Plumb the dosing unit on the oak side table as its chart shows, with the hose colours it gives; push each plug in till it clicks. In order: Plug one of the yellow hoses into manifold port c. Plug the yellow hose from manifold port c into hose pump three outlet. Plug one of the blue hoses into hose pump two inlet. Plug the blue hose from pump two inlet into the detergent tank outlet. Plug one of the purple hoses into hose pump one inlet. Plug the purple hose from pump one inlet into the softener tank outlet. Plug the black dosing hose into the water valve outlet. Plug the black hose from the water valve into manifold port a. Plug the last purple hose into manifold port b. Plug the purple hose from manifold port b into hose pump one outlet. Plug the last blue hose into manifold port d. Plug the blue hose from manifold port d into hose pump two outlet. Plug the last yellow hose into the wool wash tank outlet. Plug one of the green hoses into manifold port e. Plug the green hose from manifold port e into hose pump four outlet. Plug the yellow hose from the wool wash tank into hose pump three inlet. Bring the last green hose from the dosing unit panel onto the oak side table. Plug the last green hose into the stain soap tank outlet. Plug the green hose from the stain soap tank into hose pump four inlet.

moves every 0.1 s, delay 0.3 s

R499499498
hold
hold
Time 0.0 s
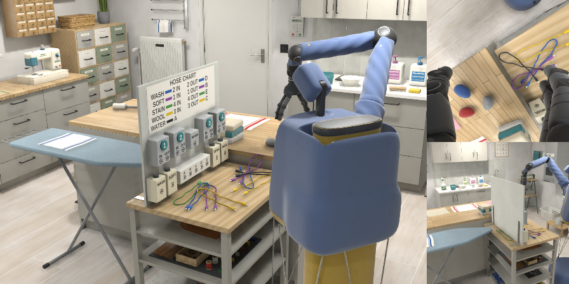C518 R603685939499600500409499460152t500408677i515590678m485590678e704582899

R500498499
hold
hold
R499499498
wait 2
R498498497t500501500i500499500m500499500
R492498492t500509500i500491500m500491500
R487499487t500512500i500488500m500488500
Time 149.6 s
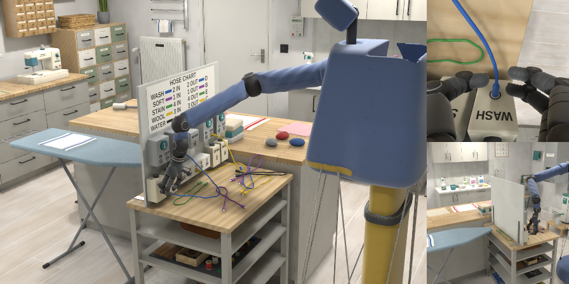C518 R442752843476596514451500413026t500475659i515524660m485524660e546633888

R534455502499475497500
R534456503499474497500
R534456502500473497500
R536458502500473497500
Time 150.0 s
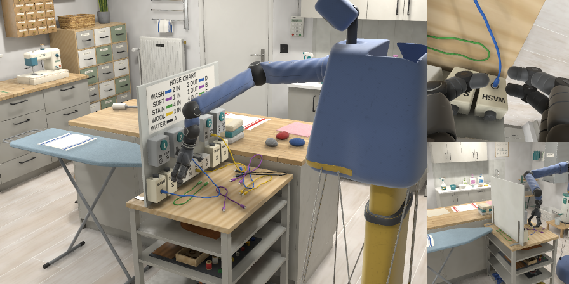C518 R457733842474596506479500402026t500475659i515524660m485524660e557618905

R539461502499473497500e530472526
R546476503499472497500e532479525
R551491503500472497500
R554503503500473497500
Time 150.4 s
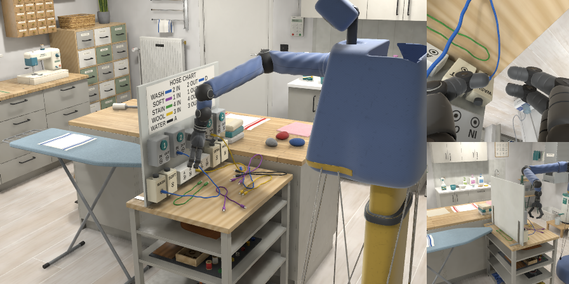C518 R472716843476597496518501402026t500475659i515524660m485524660e569606917

R554508504500473497500
R552515503501473498500
R549522502501473498500e526506514
R540533501501472498500
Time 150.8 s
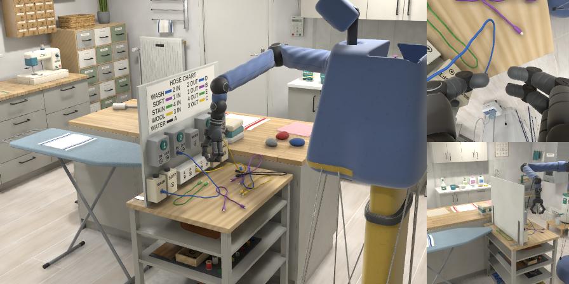C518 R495715846482598489555500417026t500475659i515524660m485524660e584603927

R529542501501472498500
R521549499501473498500
R516551500502474499500e496525496
R514552500502474500500e493523494
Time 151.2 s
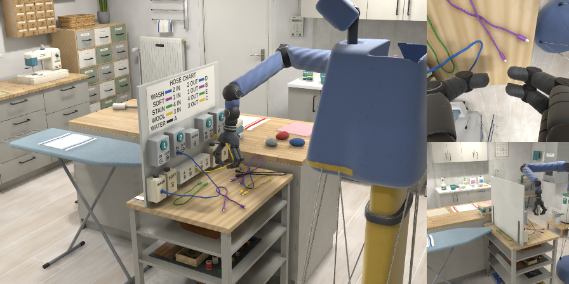C518 R512729847490598485584501446026t500475659i515524660m485524660e591608931

R512550498502475500500e490522492
R503545490501478500500e481523486
R491538481501481500500
R479523474501488500500
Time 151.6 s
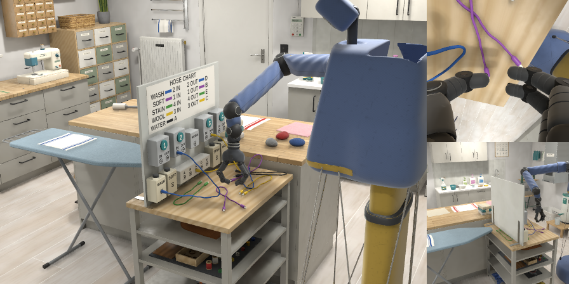C518 R518752847497599485598500482026t500475659i515524660m485524660e588618928

R471508471
R473500474
R481499480
R490498489
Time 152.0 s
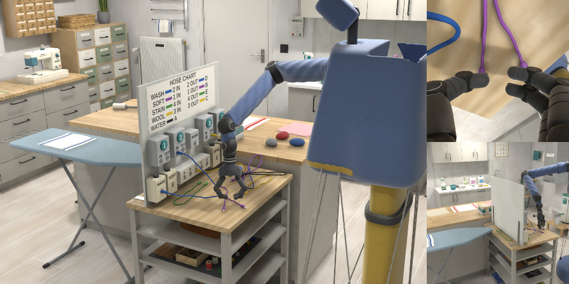C518 R510763838501599485600499501026t500475659i515524660m485524660e574625918

R497498495
hold
hold
R500506506501500500500
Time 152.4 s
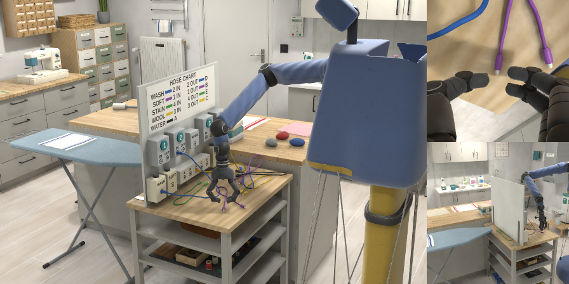C518 R505763832501599486600499500026t500475659i515524660m485524660e569627914

R500514512501501499500e502506500
R501518512e503509500
R501518508e502510499
R501517503
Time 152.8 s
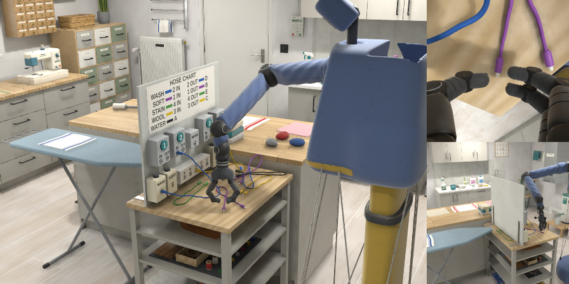C518 R505767835501599486600499500026t500475659i515524660m485524660e569628914

R500512500
R500506499
R500501499
hold
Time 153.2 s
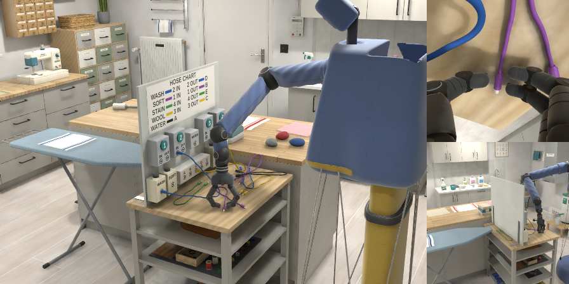C518 R505773838502599486600498500026t500475659i515524660m485524660e569631913

hold
R500500498t500505500i500496500m500495500
R500502498
Ri500496501
Rt500503500i500496501m500495500
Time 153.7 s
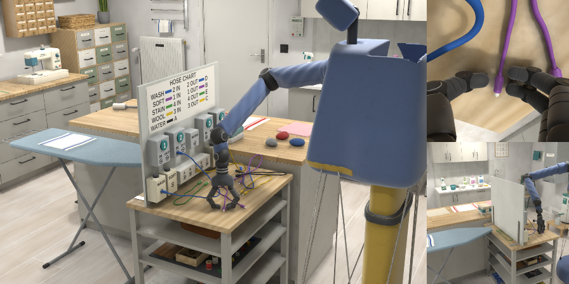C518 R505775837501599486600499500025t500476659i515523659m485523660e569632913

Rt500503500m500495500
Ri500497501
Rt500503500i500497501m500495500
Rt500503500i500497502m500495500
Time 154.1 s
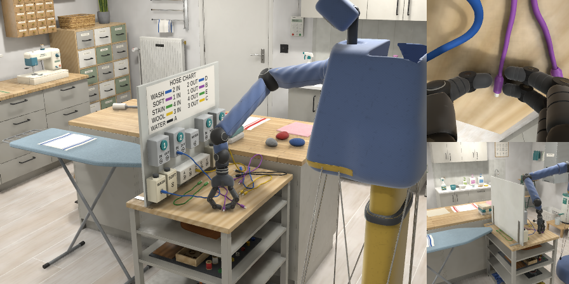C518 R505775837501599487600499500014t500481659i515518659m485517660e569632913

Rt500499500i500497502m500501500
Ri500497502
Ri500496501
Ri500496501
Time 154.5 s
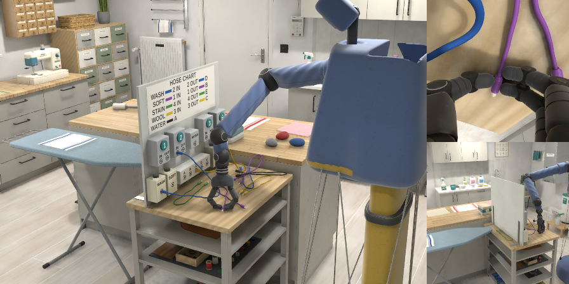C518 R505775837501599487600499500009t500483659i515515659m485514660e569632913

Ri500496501
hold
Ri500496501
hold
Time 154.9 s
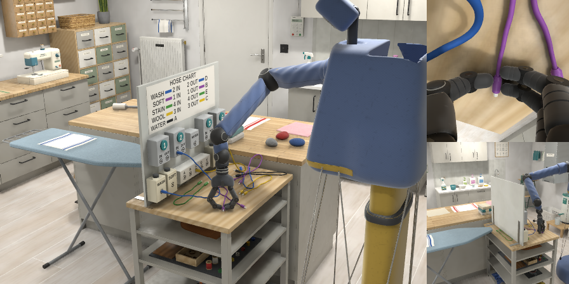C518 R505775837501599487600499499010t500481658i515511659m485516660e569632913

Ri500496501
Ri500496501
hold
Ri500496501
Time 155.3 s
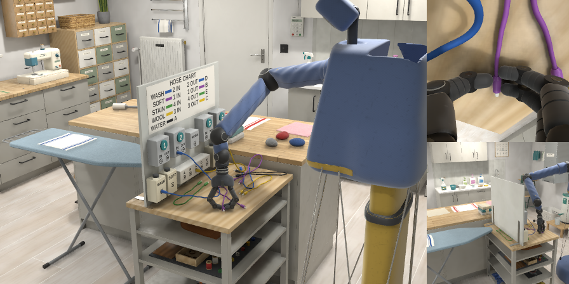C518 R505775837501599487600499499009t500481659i515509659m485516660e569632913

Ri500496501
Ri500496501
Rt500504499i500499500m500498500
Rt500509496i500496497m500494497
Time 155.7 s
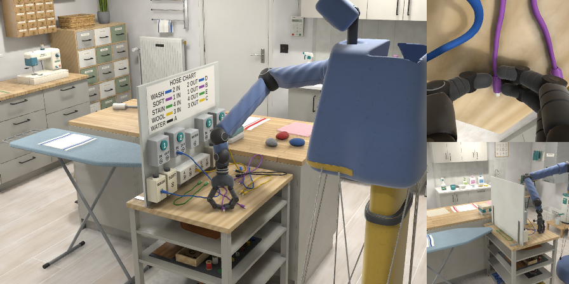C518 R505775837501599487600499499009t500480659i515507659m485516660e569632913

Rt500514493i500492495m500490495
Rt500514492i500490494m500489494
Ri500490495m500490495
hold
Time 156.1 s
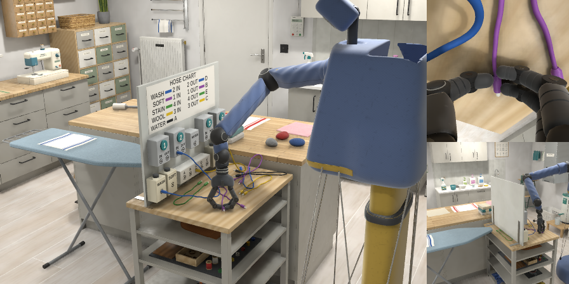C518 R505775837501599487600499499005t500483658i515507659m485515660e569632913

Rt500511494
Rm500490495
R500498499
R500490499t500509495i500491496m500491496
R500479499500501500500t500509496i500491496m500492496
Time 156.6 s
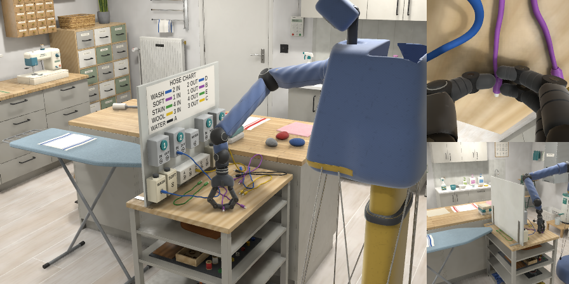C518 R505775837501599487600499499003t500485657i515507659m485514659e569632913

R500464500t500507497i500493497m500493497
R501455502498503501500t500506498m500494498
R500452508496509502500t500507497e523475522
R500453513494514502500t500508496i500491495m500493497e532478526
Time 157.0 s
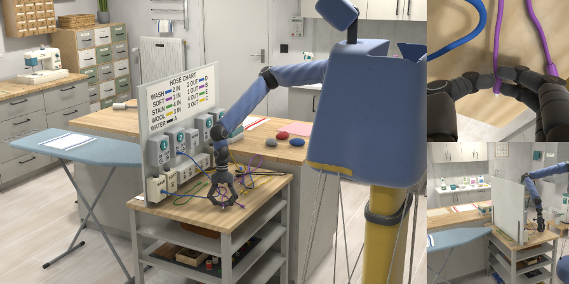C518 R505767838501599486600499498003t500485658i515507660m485514660e570628915

R499454515493516503500t500506497i500493496m500495497e537484526
R499456516493517503500m500495498e541487526
R499457516493517503500e541487524
R499457516493517503500t500505498i500494497m500496498e541487522
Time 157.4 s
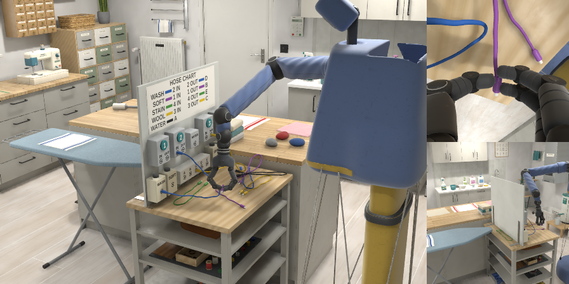C518 R505747842494598479598502481004t500484658i515507661m485514660e583618925

R499457515493517504500t500503499i500495498m500497499e542490520
R498456515492516504500e542491518
R499456515492516504500e541490516
R499457515493517503500e539490514
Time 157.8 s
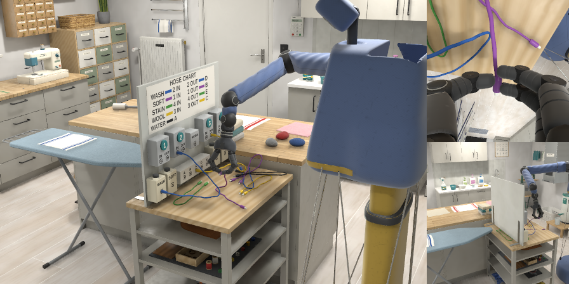C518 R504728850482595473590504456004t500484658i515508662m485514660e600612935

R499457515494517503500e537491512
R498455515494517503500e534489510
R499454515495517502500e530487508
R499454516496518501500e526483507
